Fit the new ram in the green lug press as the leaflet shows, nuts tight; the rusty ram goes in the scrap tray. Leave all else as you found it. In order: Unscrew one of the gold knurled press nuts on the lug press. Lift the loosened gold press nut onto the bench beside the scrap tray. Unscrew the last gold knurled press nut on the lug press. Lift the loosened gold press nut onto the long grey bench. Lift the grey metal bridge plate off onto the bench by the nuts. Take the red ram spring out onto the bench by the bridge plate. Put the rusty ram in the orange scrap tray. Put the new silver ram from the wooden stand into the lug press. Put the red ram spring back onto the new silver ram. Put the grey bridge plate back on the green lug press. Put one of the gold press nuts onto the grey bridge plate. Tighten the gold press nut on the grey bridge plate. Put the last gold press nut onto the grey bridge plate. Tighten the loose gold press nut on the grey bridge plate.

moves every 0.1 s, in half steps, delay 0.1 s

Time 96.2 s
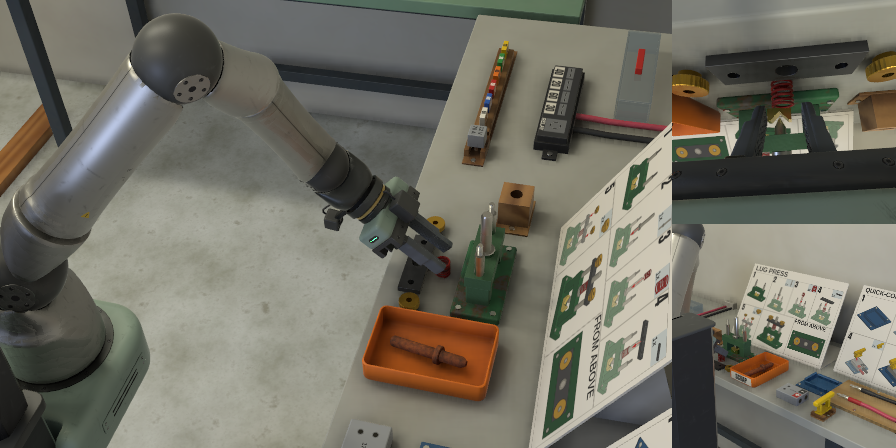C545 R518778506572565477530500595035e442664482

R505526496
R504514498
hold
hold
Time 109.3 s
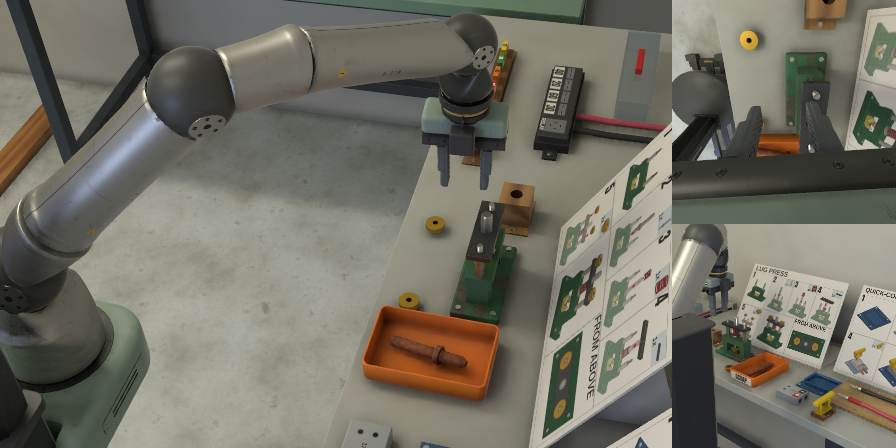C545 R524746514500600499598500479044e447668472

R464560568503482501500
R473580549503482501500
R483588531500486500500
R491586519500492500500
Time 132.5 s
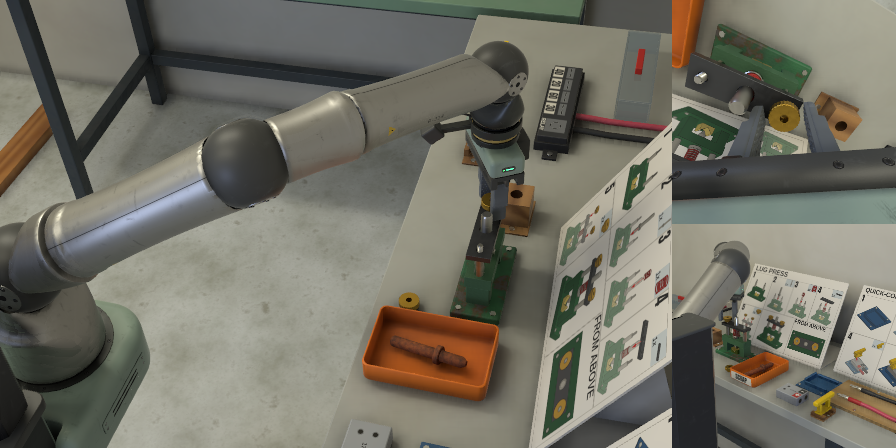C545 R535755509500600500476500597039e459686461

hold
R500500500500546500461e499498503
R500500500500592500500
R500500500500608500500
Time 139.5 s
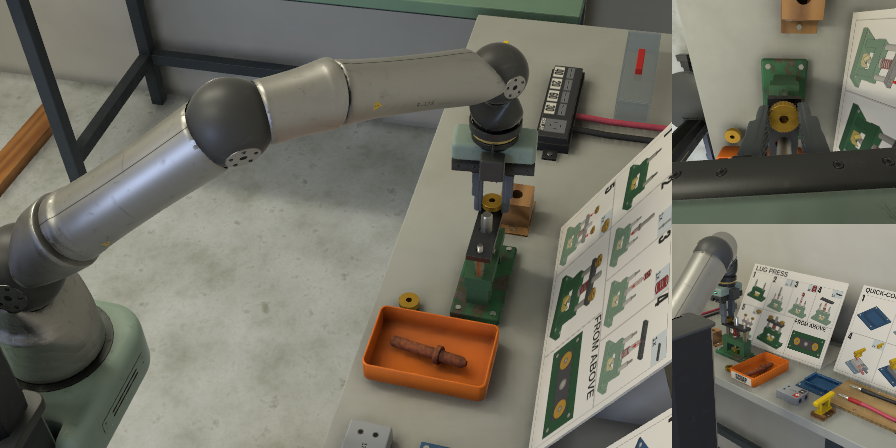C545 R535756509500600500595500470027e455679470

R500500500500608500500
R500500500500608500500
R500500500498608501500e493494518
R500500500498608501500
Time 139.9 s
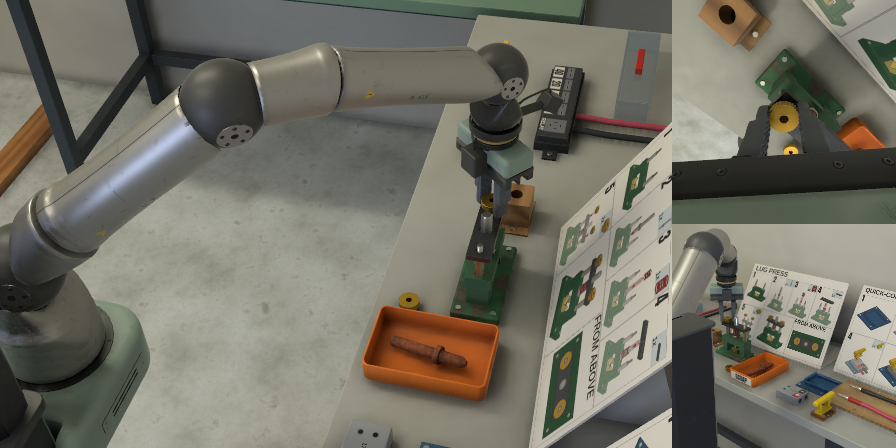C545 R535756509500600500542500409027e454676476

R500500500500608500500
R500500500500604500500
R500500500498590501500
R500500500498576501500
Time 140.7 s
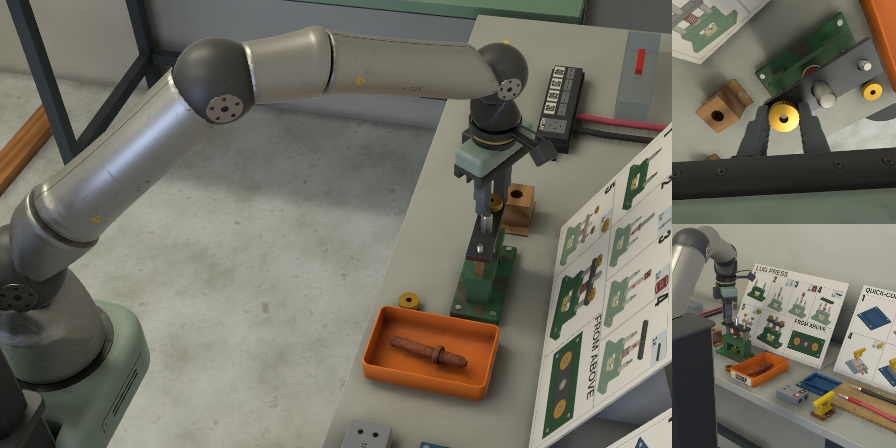C545 R535756509500600500428500430028e451674484

hold
R500500500500496500500
hold
R500500500500498500500
R500500500500528500500
R500500500500572500500
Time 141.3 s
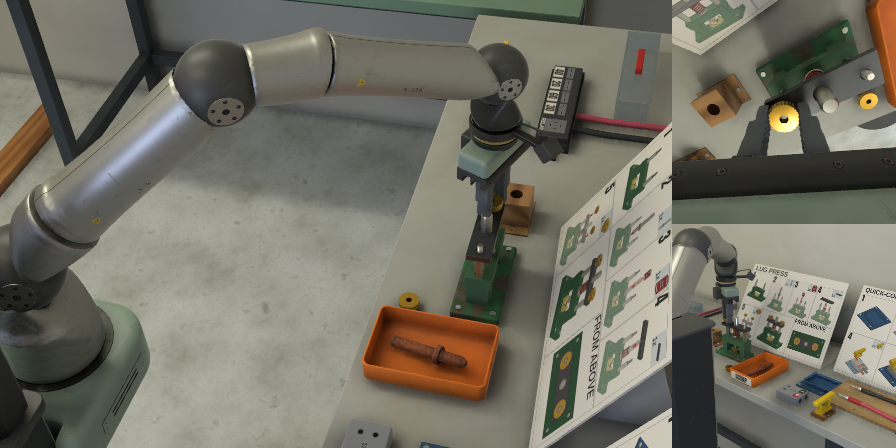C545 R535756509500600500436500424027e451674483

R500500500500570500500
R500500500500534500500
hold
hold
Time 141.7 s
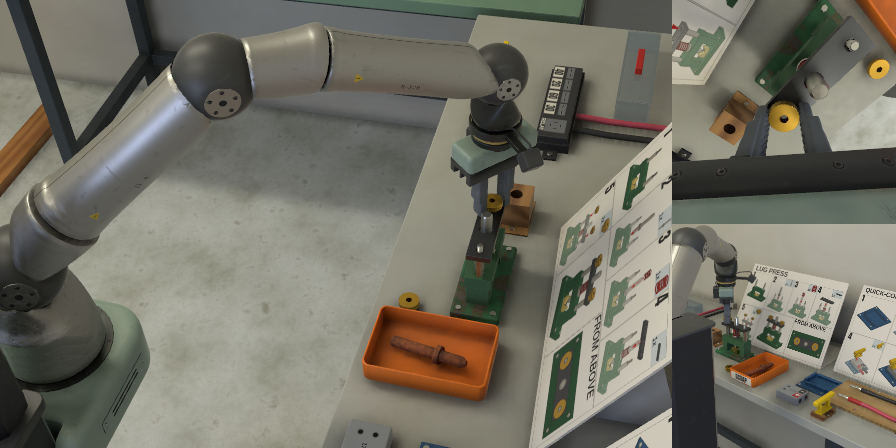C545 R535756509500600500412500452029e451674486

R500500500500502500510
hold
hold
hold
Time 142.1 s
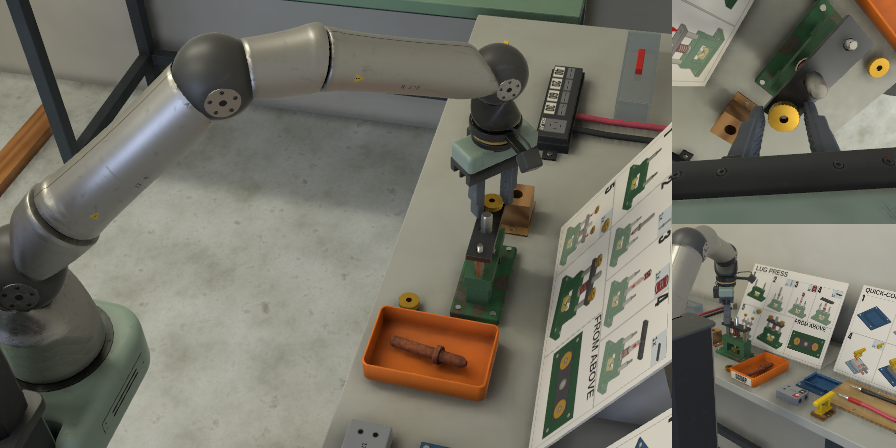C545 R535756509500600500412500453039e451674486

hold
hold
R500470500
R497444499500496500500
R480446489500470500500
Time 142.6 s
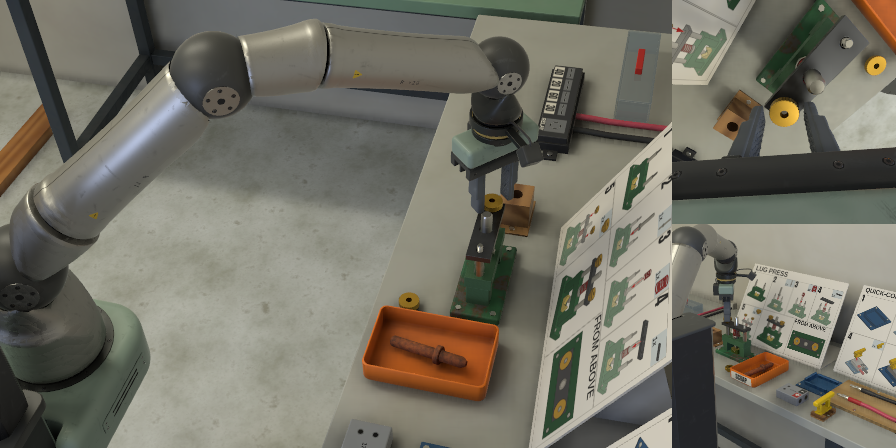C545 R535751509500600500412500453039e450673486

R464466476500440500500
R452484469500420500500
R445498467500410500503
R442506466500406500500
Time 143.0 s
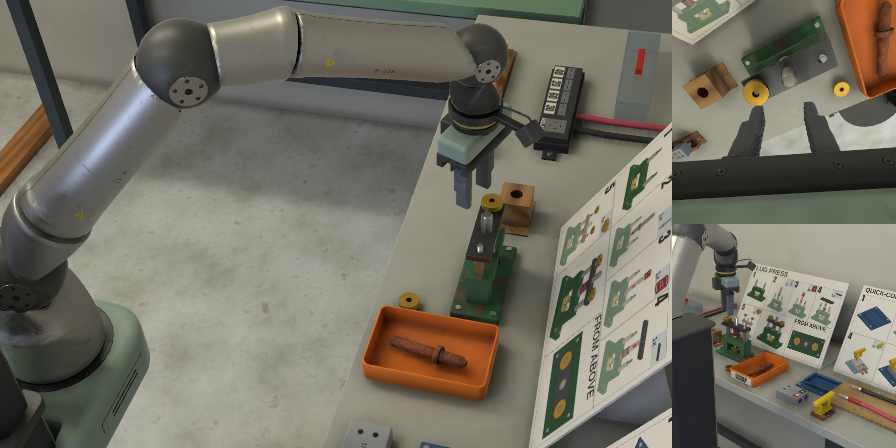C545 R526745504500600500444501417039e443665481

R444508465498404501500
R447514468498404501500e467474460
R452522470500406500500
R458530473501406502500
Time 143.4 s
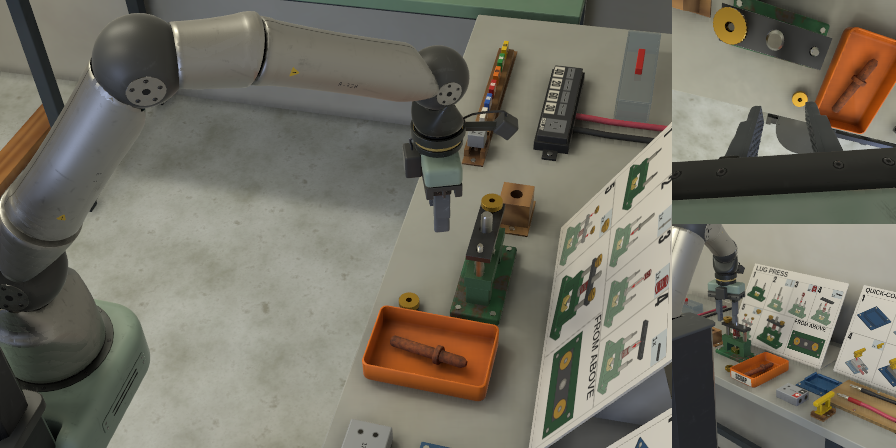C545 R514748497501600500514500401042e434657472

R463538479499404503500
R471548482500404500500
R474558485500408500500e507510466
R480572489500422500500
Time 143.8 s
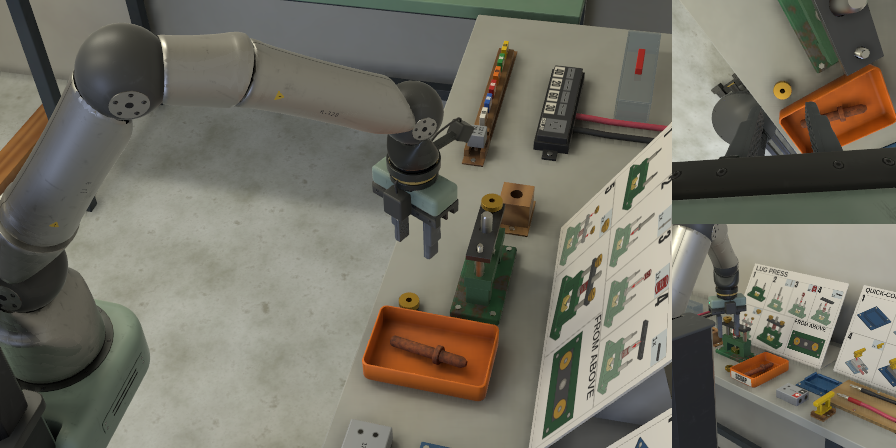C545 R506757492500600500577500436042e431656465

R485578491500438500500
R491566495500466500500
R497546499500490500500
R501524502
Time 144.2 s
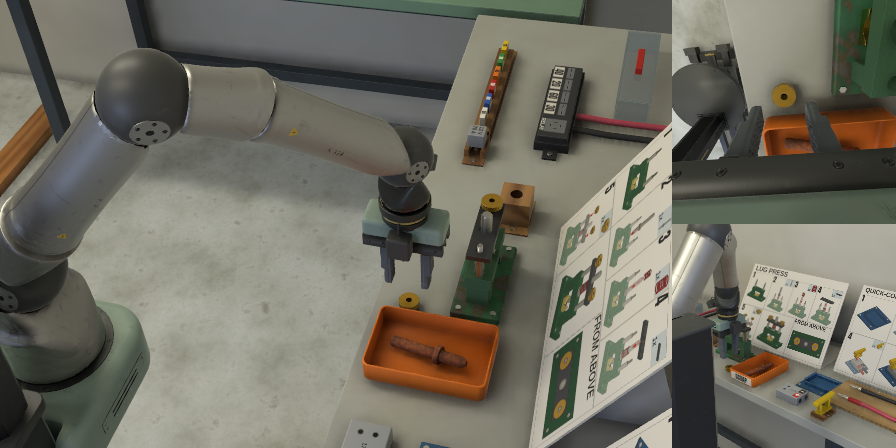C545 R504771490500600500595500469042e436660460

R500506500
hold
hold
R500516500
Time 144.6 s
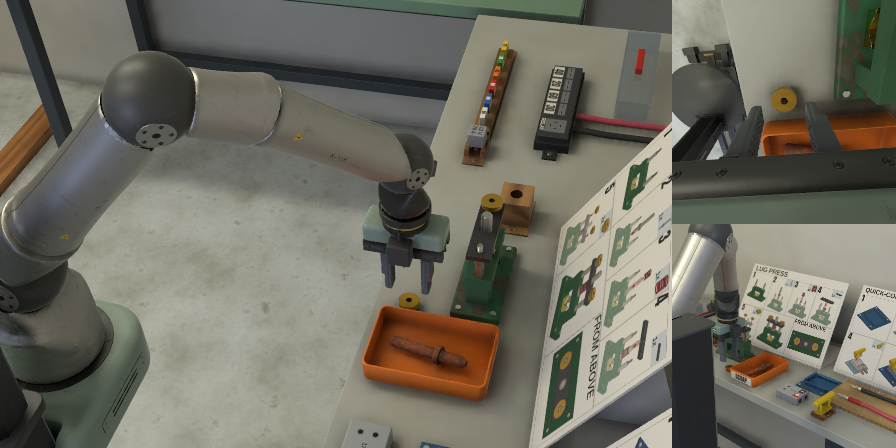C545 R504774490500600500595500470042e438661460

R500530500
R500536500
R500534500
R501530502
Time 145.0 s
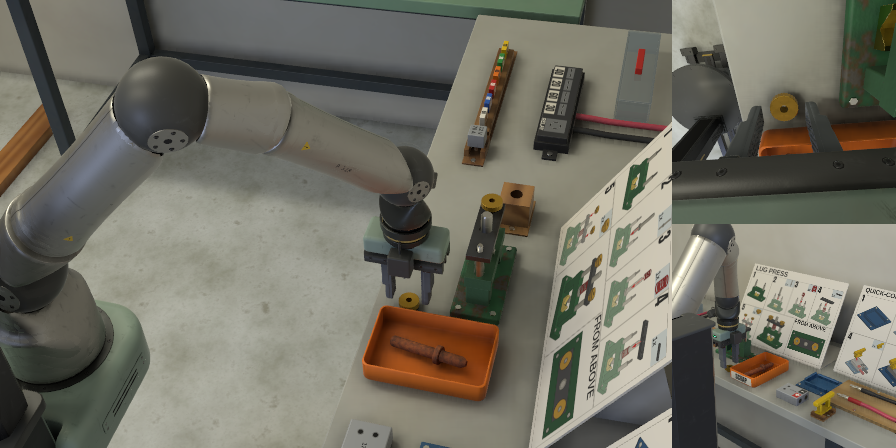C545 R504781490500600500595500469042e440664461

R500524500
R500512500
R500504500
hold
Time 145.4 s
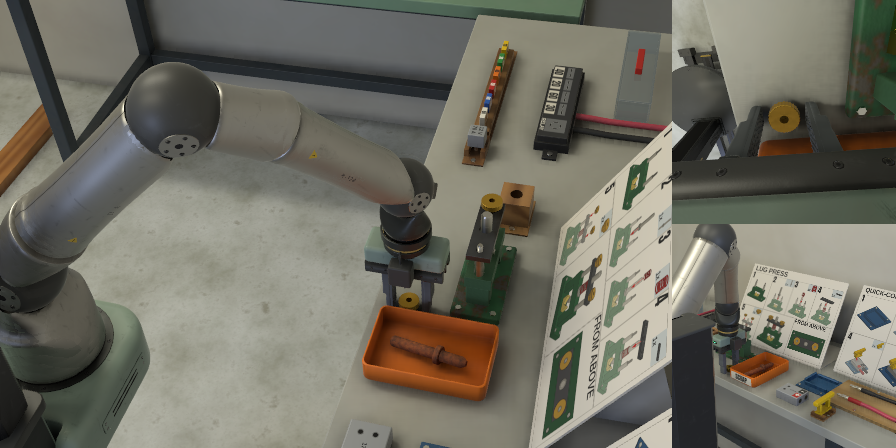C545 R504785490500600500595500469042e443666461

R500500500500500500460
R500500500500500500460
R500500500500500500460
R500500500500500500490
R500500500500500500490
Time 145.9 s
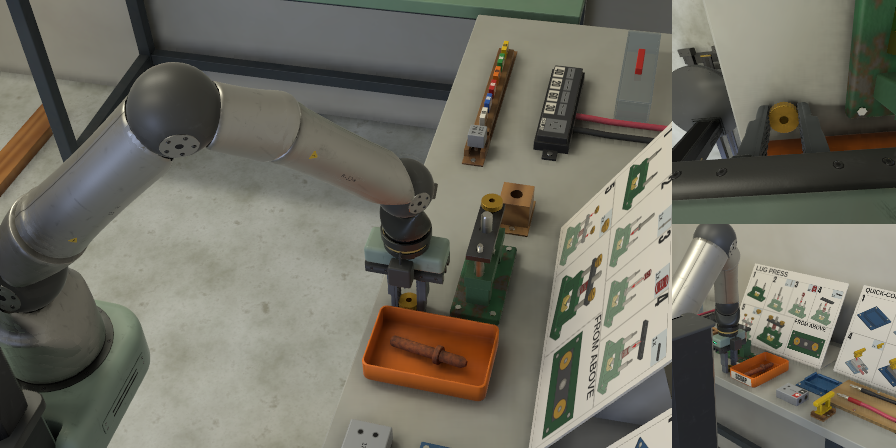C545 R504785490500600500595500469027e443666461

R500500500500500500490
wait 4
R500470500
R500440500500496500500
R504416498500482500500e466472486
R509408501501464502500e468476481
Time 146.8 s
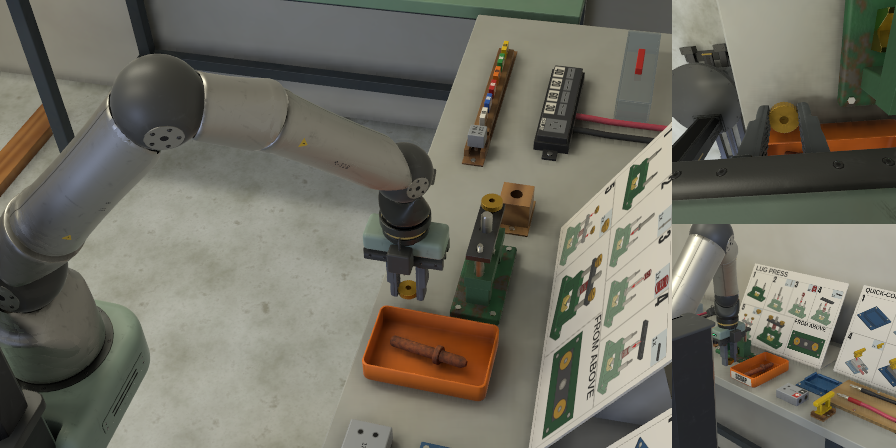C545 R504776490500600500596500473027e440663461

R514416498500440500500e476486480
R520430500500418500500e488498477
R523442499500410500500e500506474
R527450497500408500500
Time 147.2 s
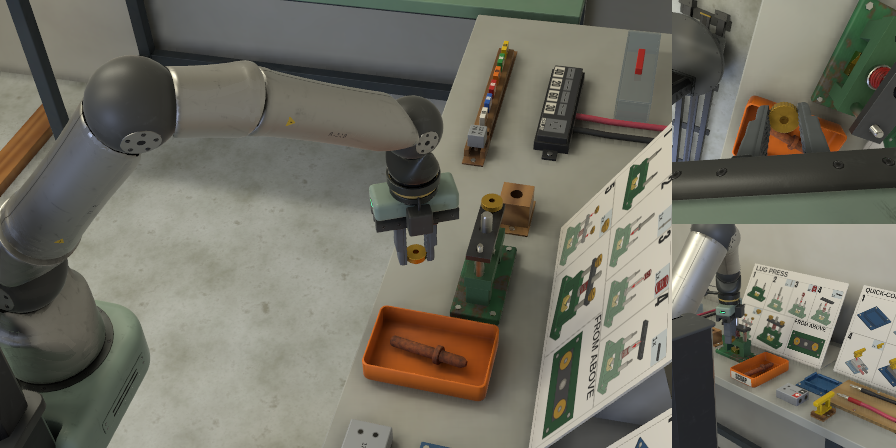C545 R508758490500600500597500524027e434660456

R532460497500408500500
R539472499500408500500
R545486498500408500500
R549496496500408500500
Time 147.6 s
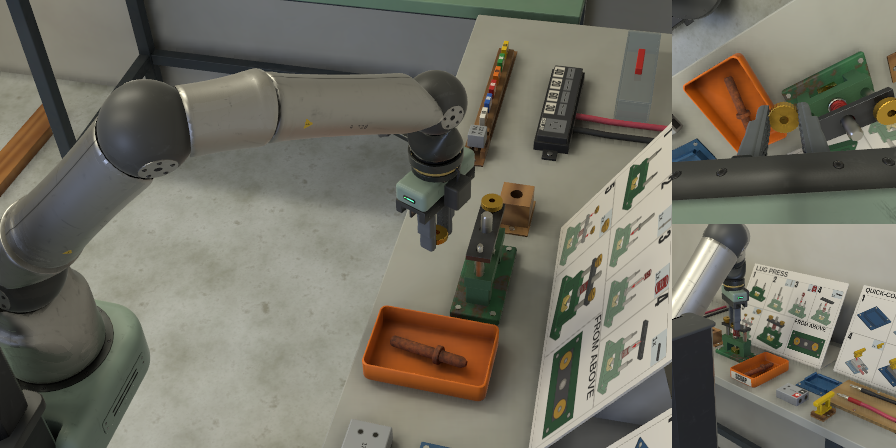C545 R515750490500600500558500582027e438663451

R551504498500412500500e546552480
R551508498500420500500
R540510498500440500500
R526506500499460498500
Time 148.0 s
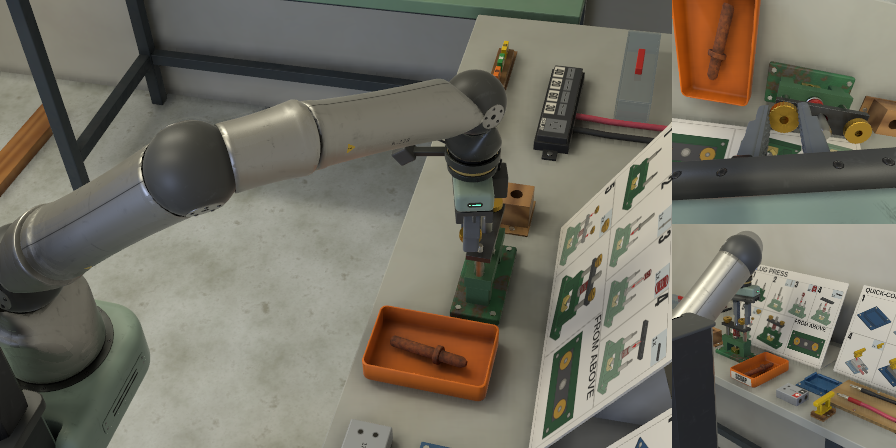C545 R526751489499600500498500600027e447674447

R513502499499480498500
hold
hold
hold
R500504500
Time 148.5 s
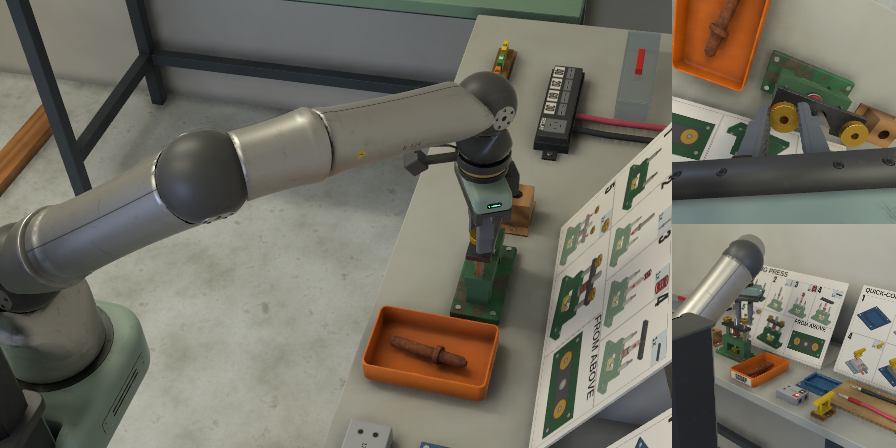C545 R529752489500600499485501599027e450678447

R500510500502500499500
R500514500
R498514501
hold
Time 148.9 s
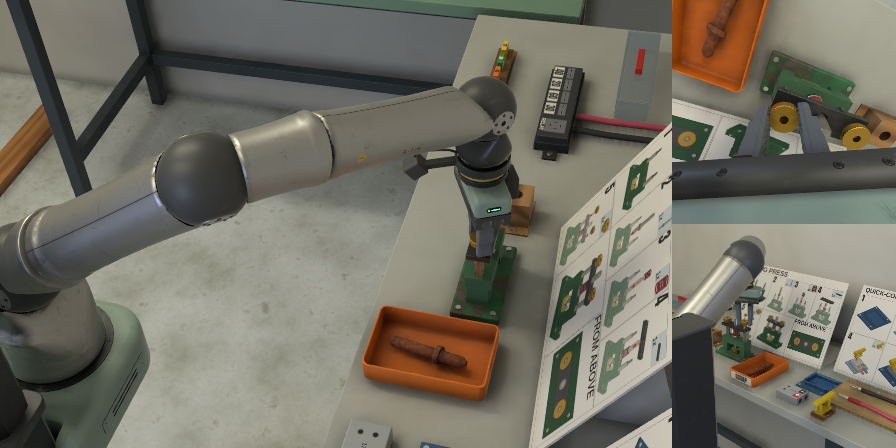C545 R529754489500600500485500599027e450678447

R500502500
hold
hold
R500502500500546500500
R500504500500592500500
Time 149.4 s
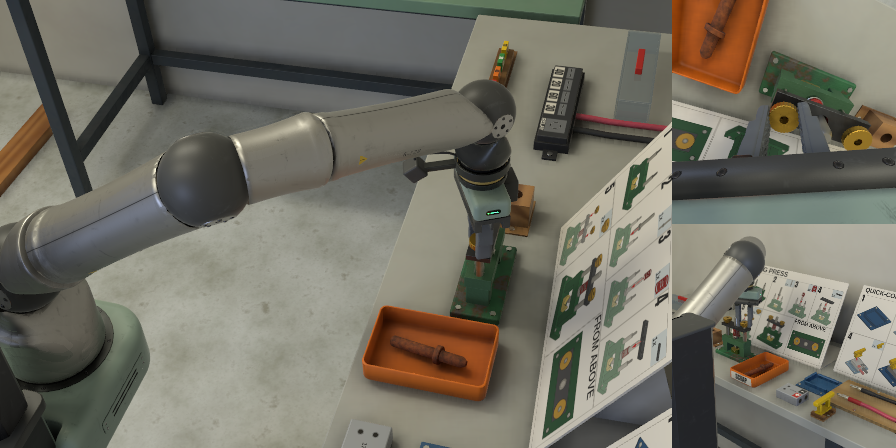C545 R529754489500600500490500599027e450678446

R500504500500606500500e493484520
R500504500500608500500
R500504500500608500500
R500502500500608500500
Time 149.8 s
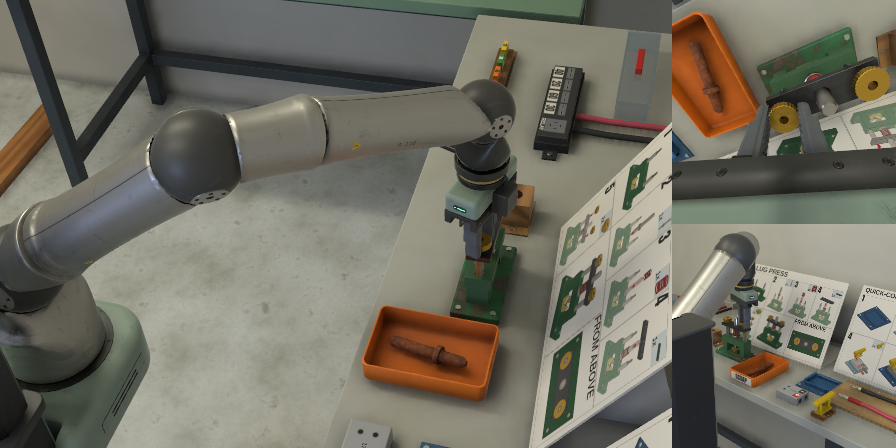C545 R529755489500600500565500576027e449674452

R500502500501608502500
R499502498500608500500e497490523
R499502498500608500500
R499502498500608500500
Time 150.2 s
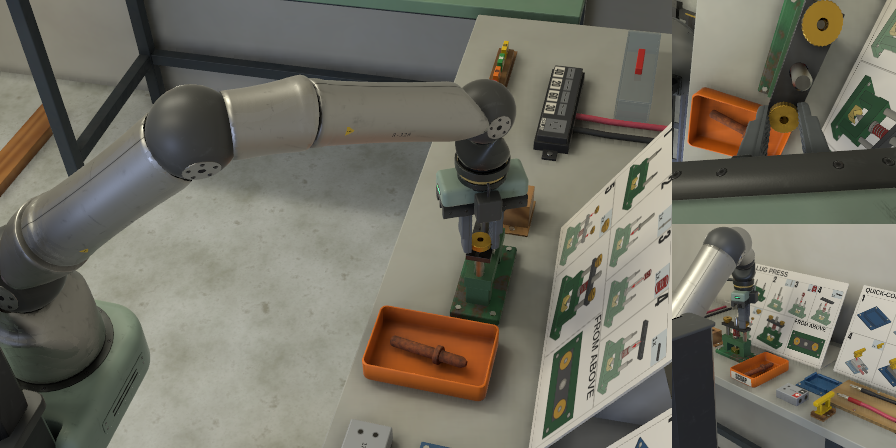C545 R529755489500600500600500502027e447671458

R499504498500608500500
R497504499501608502500
R497502499501608502500e497492523
R497502499500608500500
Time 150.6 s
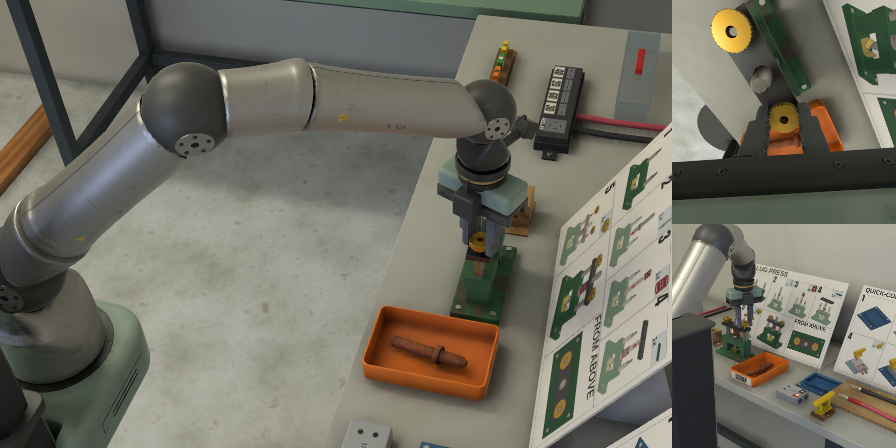C545 R529755489500600500569500427027e446668464

R497502499501608502500
R497502499501608502500
R497502499501608502500e497496523
R498502501501608502500
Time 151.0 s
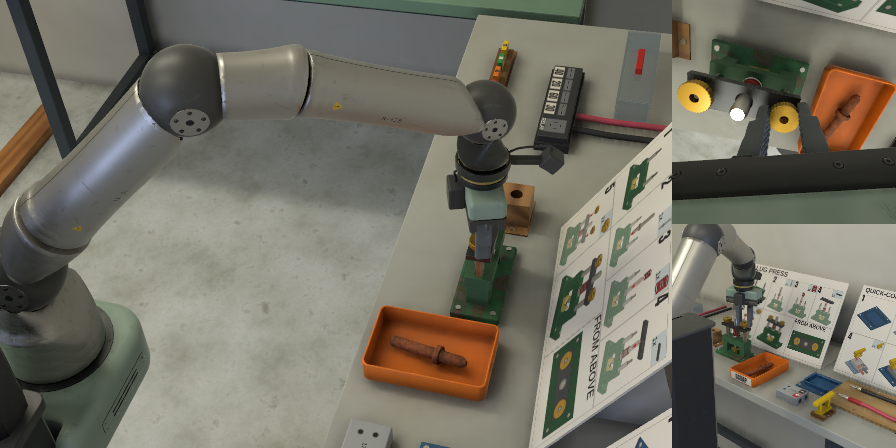C545 R529755489501600500492500400027e445667470

R498502501501608502500
R498502501500608500500
R498502501500608500500e498498520
R498502501501608502500
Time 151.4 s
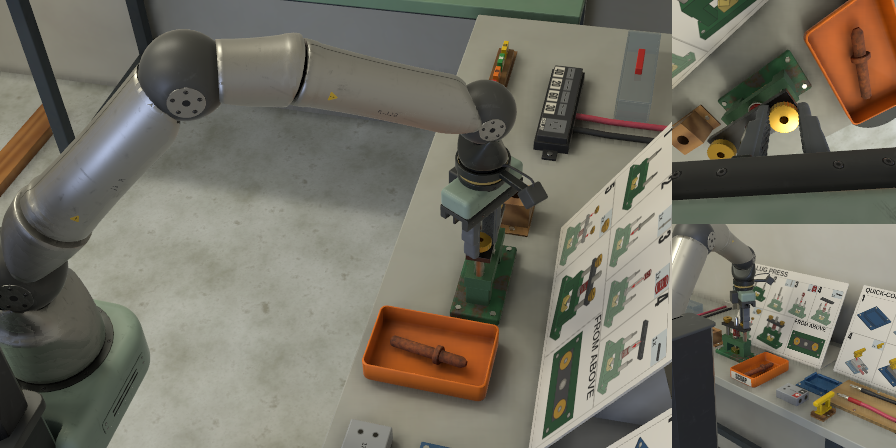C545 R529755489500600500421500439027e444666476

R498502501500608500500
R498502501500608500500
R498502501500606500500
R499502503500606500500
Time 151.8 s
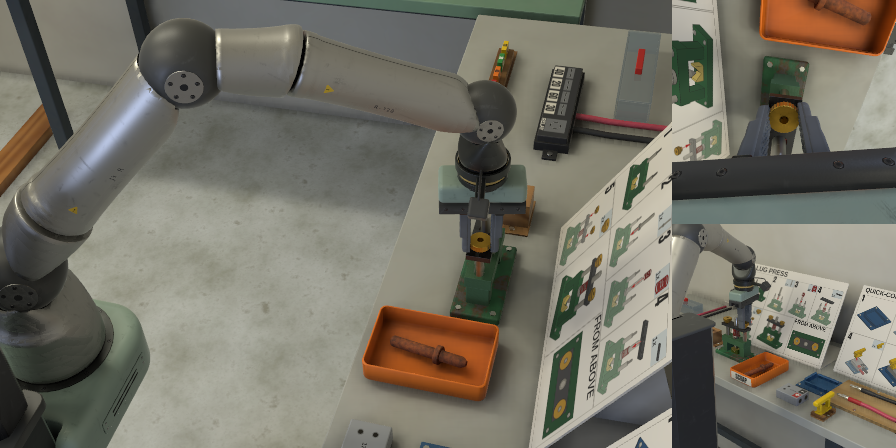C545 R529755489500600500402500518027e444666482

R499502503500608500500e501502522
R501502502500592500511
R500502500500516500500
R500502500500434500500
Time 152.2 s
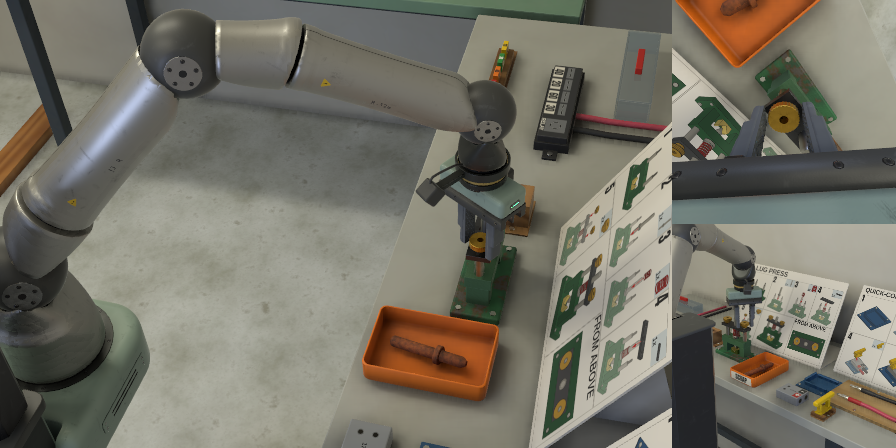C545 R529755489500600500435500576038e443666487

R499500498500398500500
R500500500500392500500
R501500502500392500500
R502498499500392500500e504500468
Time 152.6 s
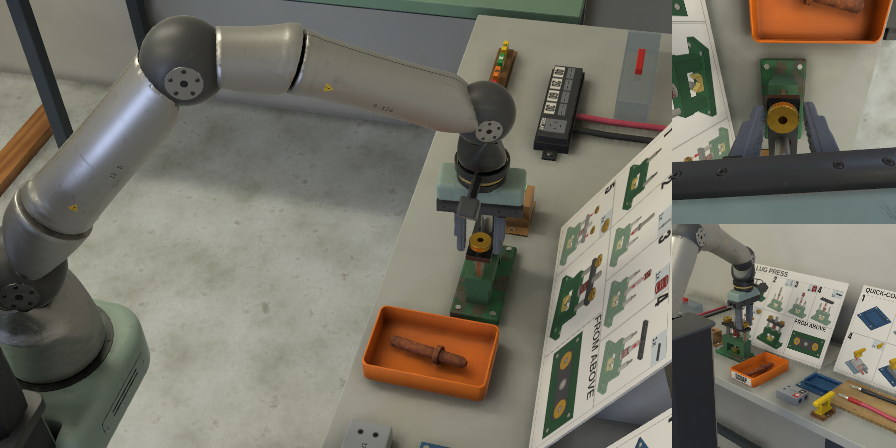C545 R529755489500600500401500511038e444666483

R500498500500392500500
R499500498500392500500
R500500500500392500500
R500500500501394502500
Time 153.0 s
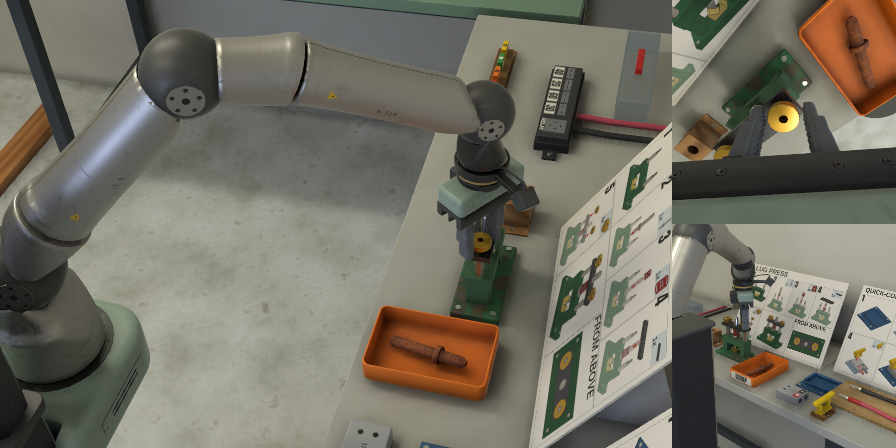C545 R529755489500600500426500433038e444666477

R500500500501392502500e506506469
R500500500500392500500
R500500500500392500500
R501500502500392500500
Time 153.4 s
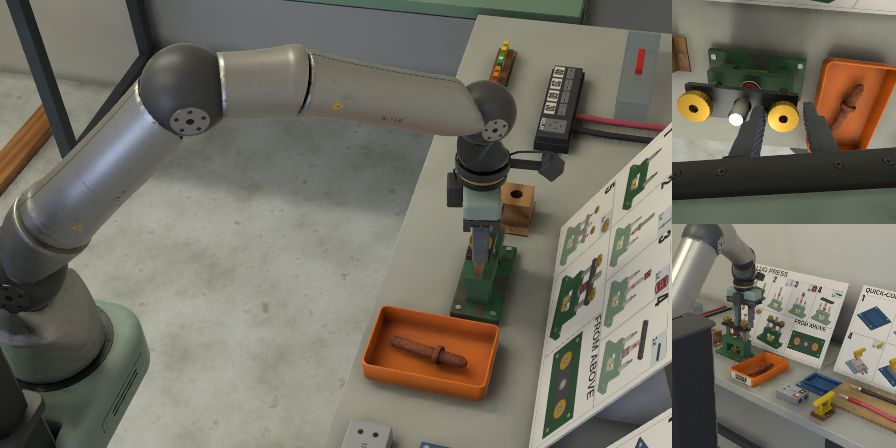C545 R529755489500600500500500400038e445667471

R500500500500392500500e504508470
R499500498500392500500
R500500500500392500500
R501500502500394500500
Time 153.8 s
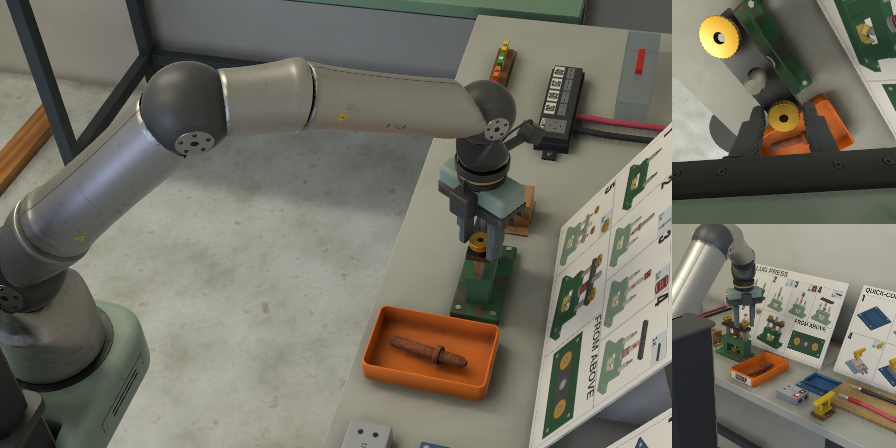C545 R529755489500600500574500433038e446668464

R500500500500394500500
R500500500500392500500e508514468
R500502500500392500500
R499500498500394500500
